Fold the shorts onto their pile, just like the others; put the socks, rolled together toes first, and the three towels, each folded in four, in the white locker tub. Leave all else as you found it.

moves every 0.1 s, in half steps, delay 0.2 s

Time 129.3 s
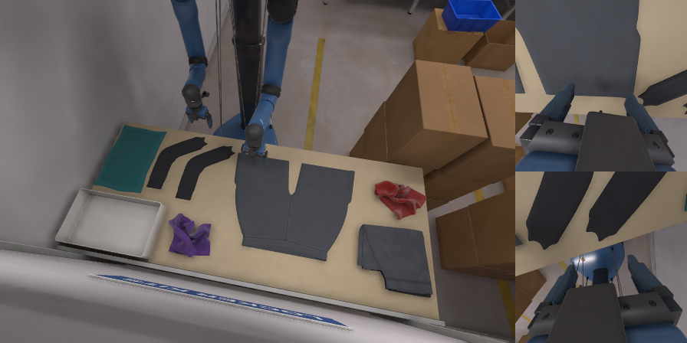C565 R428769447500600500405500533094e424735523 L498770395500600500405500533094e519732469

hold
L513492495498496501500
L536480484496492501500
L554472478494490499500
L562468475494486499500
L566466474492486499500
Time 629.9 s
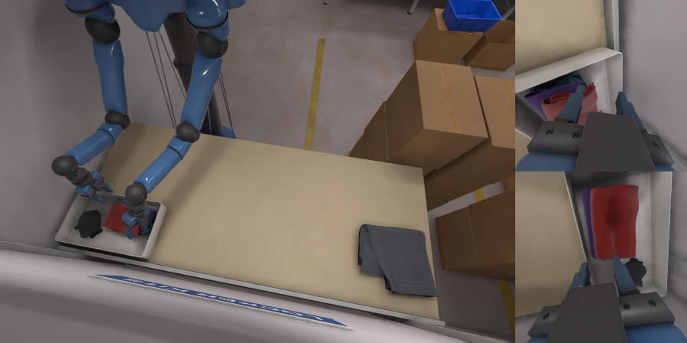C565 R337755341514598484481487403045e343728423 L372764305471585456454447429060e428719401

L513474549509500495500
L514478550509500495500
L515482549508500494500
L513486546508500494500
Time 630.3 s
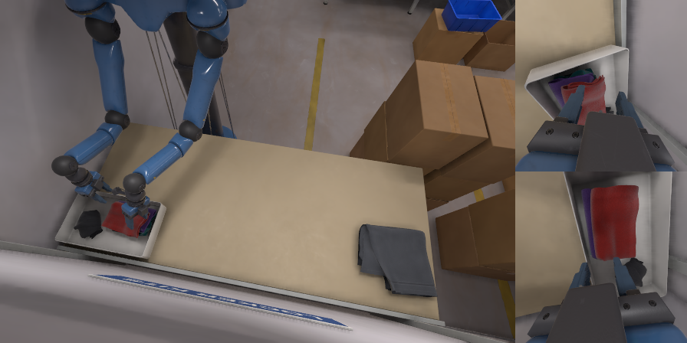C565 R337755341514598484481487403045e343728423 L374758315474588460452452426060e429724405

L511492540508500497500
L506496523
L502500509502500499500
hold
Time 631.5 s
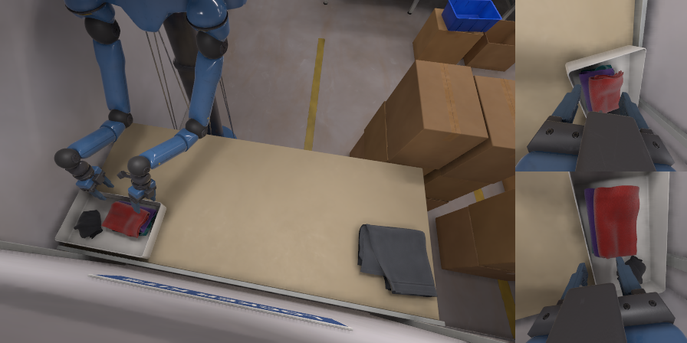C565 R337754346513596477482480404061e344733430 L382753332478591465452458422072e434732415

R504494548490500503500 L543492548498496501500
R505496549491500502505 L547494550500496500503
R505496549491500502500 L551496549500496500500
R504496550493500501504 L553496548498496501504
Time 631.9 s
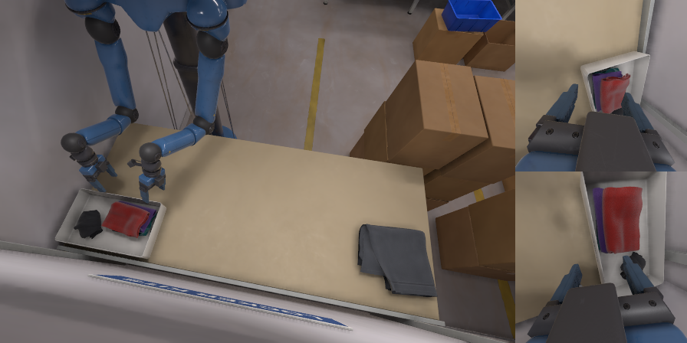C565 R338751357511594468482470406078e346739441 L391750343478590461456456422083e440738424

R507496551494498502500 L552496543498496501500
R507496548494498502504 L552498541498496501500
R507498545496500501500 L550500537498496501500
R506500543496502501503 L548500536499496498505
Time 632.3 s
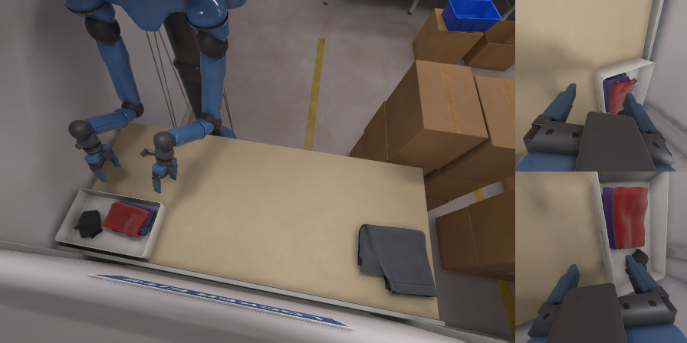C565 R339750368510592462483464408087e348743453 L403749353479589460459454421090e447743434

R505500539496500501500 L545498531
R506500533496500501500 L539498528500498500500
R503500520497500500500 L522500516
hold
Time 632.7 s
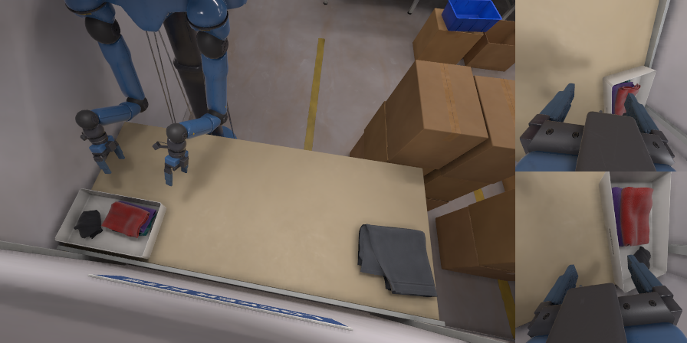C565 R341750378509590458483460410094e351746463 L414749361480588458461453421094e453745443

hold
hold
L500500500
hold
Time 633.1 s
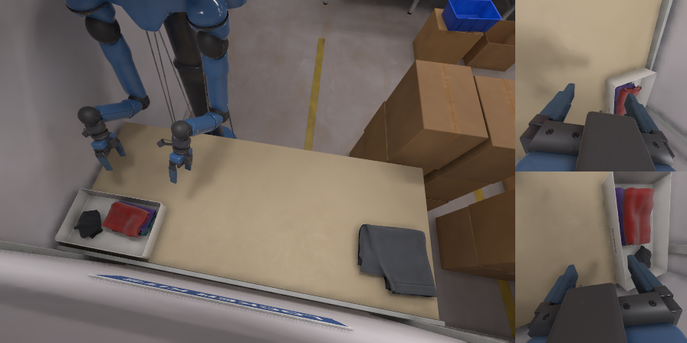C565 R341750380509590457483459410094e351746467 L416749363480588458461453420094e455746445

hold
L503500500
hold
hold
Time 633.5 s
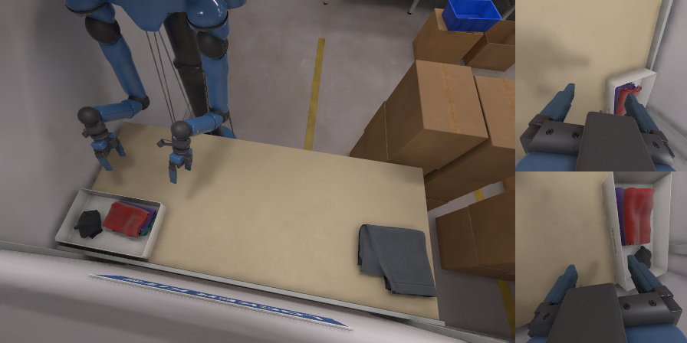C565 R341750380509590457483459410094e351746466 L417749363480588458461453420094e455746445

hold
hold
hold
hold
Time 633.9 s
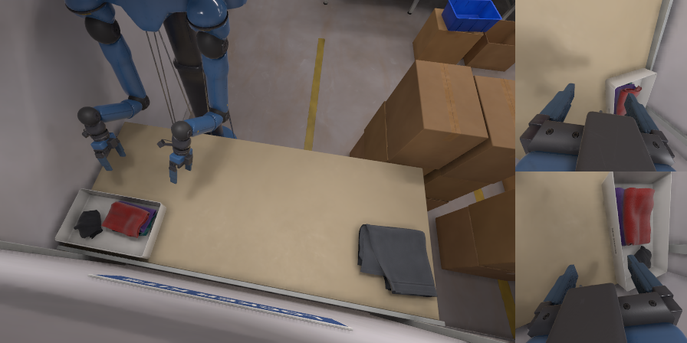C565 R341750380509590457483459410094e351746466 L417749363480588458461453420094e455746445

hold
hold
hold
hold
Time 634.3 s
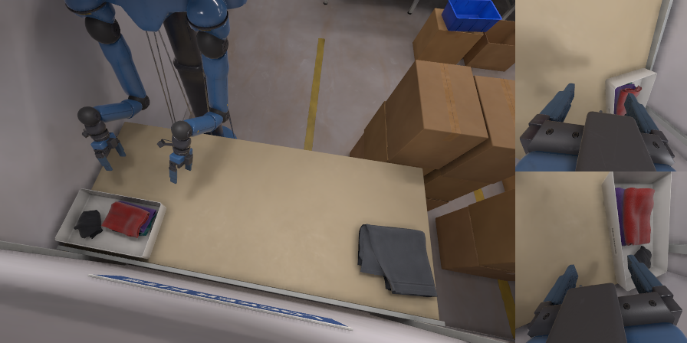C565 R341750380509590457483459410094e351746466 L417749363480588458461453420094e455746445

hold
hold
hold
hold
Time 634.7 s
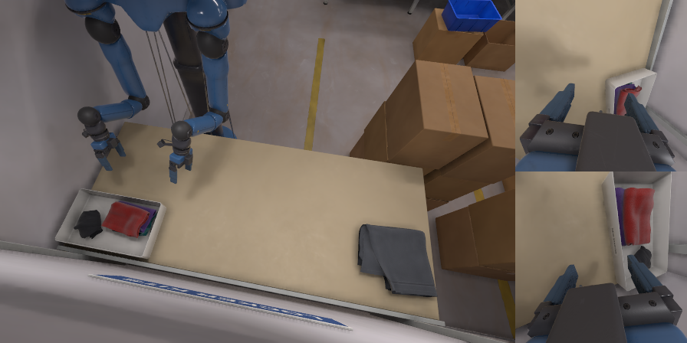C565 R341750380509590457483459410094e351746466 L417749363480588458461453420094e455746445

done
